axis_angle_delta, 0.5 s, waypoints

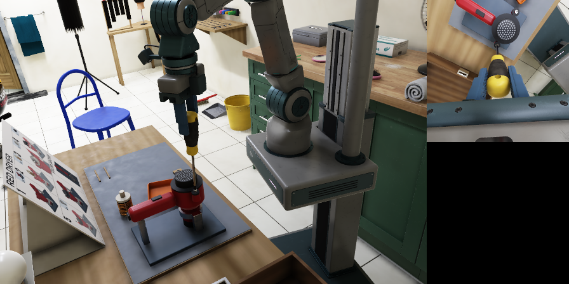R 424 279 329, 1 0 -100, -65 -76 0, 32. Base. Camera 514 949 647, -18 -86 -48, -96 25 -9

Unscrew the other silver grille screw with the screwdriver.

position: 0.2 -0.3 -0.4; rotation: -0.01 0.01 1.00 39.2; gripper: 2.3
